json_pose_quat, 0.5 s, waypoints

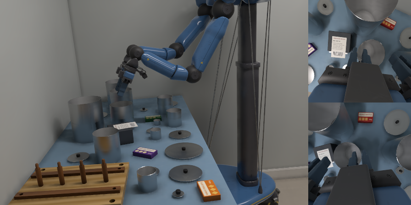R 665 176 219, 46 8 -89, 17 -99 0, 18. L 645 295 219, 46 8 -88, 17 -99 0, 18. Base. Camera 488 1817 574, -1 -96 -27, -100 3 -8
{"right": {"position": [0.665, 0.176, 0.219], "rotation": [0.020, -0.968, -0.081, -0.238], "gripper": 0.018}, "left": {"position": [0.645, 0.295, 0.219], "rotation": [0.022, -0.967, -0.083, -0.241], "gripper": 0.018}, "base": [0.000, 0.000, 0.000]}

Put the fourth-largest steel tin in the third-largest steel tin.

{"right": {"position": [0.665, 0.177, 0.219]}, "left": {"position": [0.645, 0.296, 0.219]}, "base": [0.000, 0.000, 0.007]}
